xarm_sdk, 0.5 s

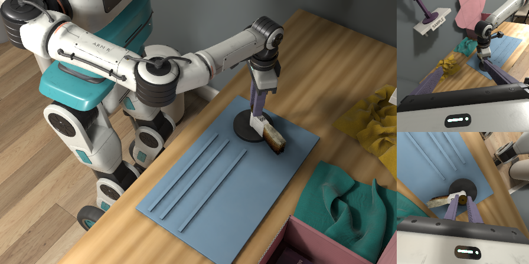R 487 39 97, 0 0 -100, -60 80 0, 25. L 438 252 387, 62 -51 -60, -73 -65 -21, 128. Camera 728 -759 1041, -29 54 -79, 89 46 0
right.set_servo_cartesian([486.8, 38.7, 97.1, -179.8, -0.1, -142.8])
right.set_gripper_position(169)
left.set_servo_cartesian([437.6, 252.0, 387.3, -161.0, -50.8, -63.3])
left.set_gripper_position(850)

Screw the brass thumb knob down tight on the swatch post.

right.set_servo_cartesian([486.3, 39.7, 96.6, -179.8, -0.1, -165.7])
right.set_gripper_position(0)
left.set_servo_cartesian([437.5, 252.0, 387.3, -161.0, -50.8, -63.2])
